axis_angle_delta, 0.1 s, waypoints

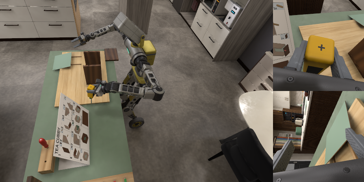R 560 -401 995, 94 27 -20, -6 -44 -90, 99. L 482 323 1112, 72 -51 -47, -58 -82 0, 42. Base. Camera 486 1096 2019, -27 -58 -77, -95 30 11

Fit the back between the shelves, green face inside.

right position: 0.8 -0.8 -0.5; rotation: 0.79 0.36 0.49 9.2; gripper: 10.2
left position: 0.0 0.0 0.2; rotation: -0.45 0.42 -0.78 0.7; gripper: 3.2
base: 0.0 0.0 0.0
